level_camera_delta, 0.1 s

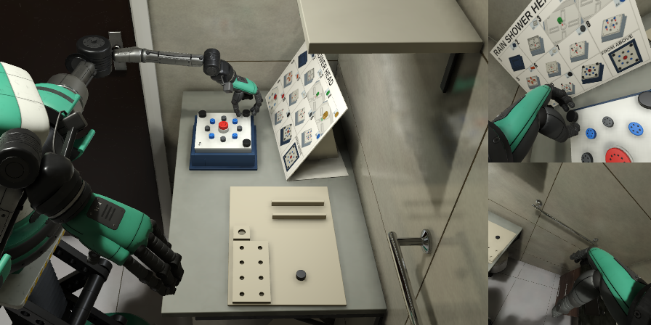R -146 607 435, 0 100 0, 98 0 -19, 96, tips 15 -12 123, 21 106 124, 4 106 125, -13 107 122, -28 104 102. L 15 1058 1349, -1 100 0, -95 -1 -32, 33, tips 15 -23 125, 24 -71 125, 6 -71 125, -10 -40 63, -22 -40 56. Base. Camera 1154, 1 69 72, 100 -1 0

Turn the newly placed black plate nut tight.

R500500500t500500500 L501500500500453500499t500500500i500500500m500500500r500500502l501500502
